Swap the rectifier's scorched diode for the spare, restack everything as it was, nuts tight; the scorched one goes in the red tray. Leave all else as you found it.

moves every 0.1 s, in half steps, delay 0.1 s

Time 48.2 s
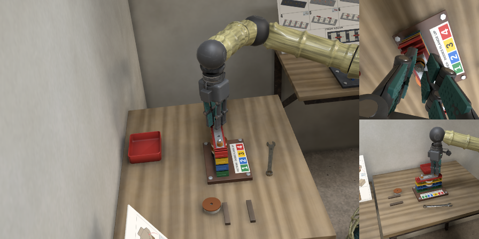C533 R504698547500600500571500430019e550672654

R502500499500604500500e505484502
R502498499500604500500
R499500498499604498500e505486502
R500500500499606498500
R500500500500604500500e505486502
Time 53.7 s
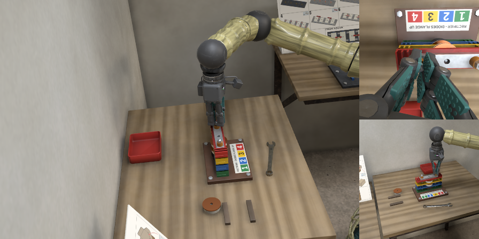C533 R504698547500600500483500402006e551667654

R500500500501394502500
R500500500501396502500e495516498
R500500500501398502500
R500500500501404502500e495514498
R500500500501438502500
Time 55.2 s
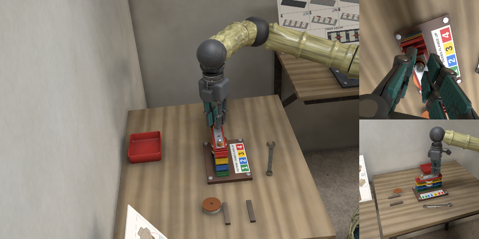C533 R504698547500600500581500441020e549673653

R500498500500598500500e505486502
R500496500500602500500
R501500497500604500500e505486502
R502498499500606500500
R502500499499604498500e505486502
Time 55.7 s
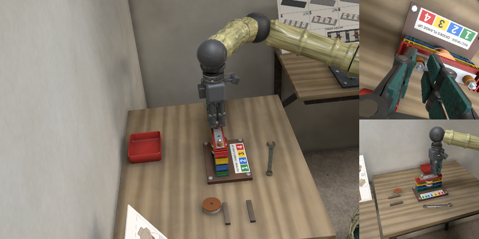C533 R504698547500600500502500400020e550669654

R500498500498604501500
R500500500498604501500e505486502
R502498499500604500500
R501500497499606498500e504486499
R499498498500606500500
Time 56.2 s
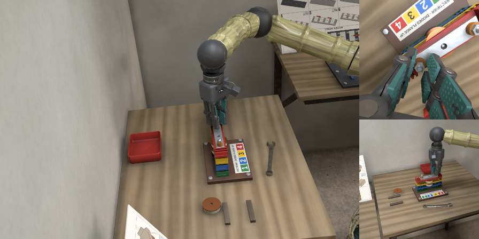C533 R504698547500600500417500444020e552664654

R500500500500604500500e507482502
R502498499498604501500
R502498499497604499500e507484502
R500498500499606498500
R499500498500606500500e506482498
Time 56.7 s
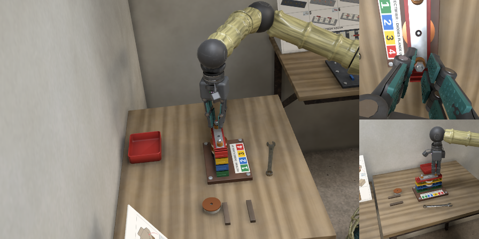C533 R504698547500600500408500539020e554659655

R501498497500604500500
R502500499500604500500e508480499
R500498500498604501500
R500500500498604501500e508480499
R500498500499604498500
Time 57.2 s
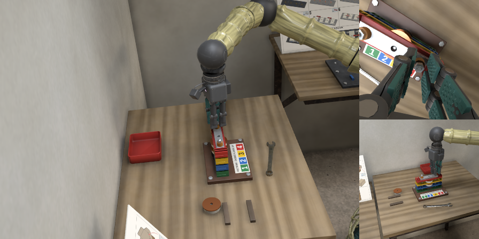C533 R504698547499600500482500598020e556653654

R501500497499604498500e508480497
R500498500500604500500
R500500500500604500500e510478498
R502498499498606501500
R502500499498586501500e510480498
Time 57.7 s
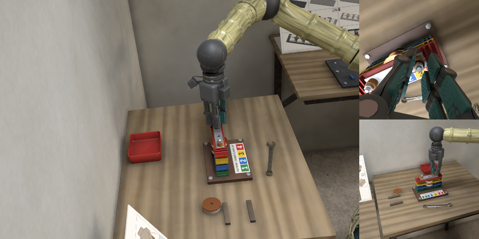C533 R504698547500600500572500569020e559647653

R502498499500542500500
R499500498500512500500
hold
hold
hold
R502500499500500500480
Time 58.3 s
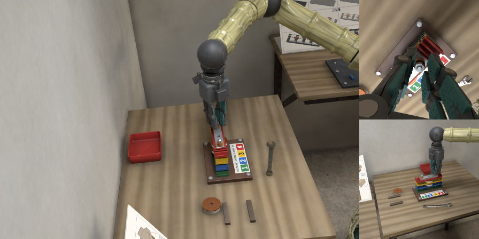C533 R504698547500600500589500545020e560644653

hold
R500498500
hold
R500498500500494500500
R500498500500460500500e494512500
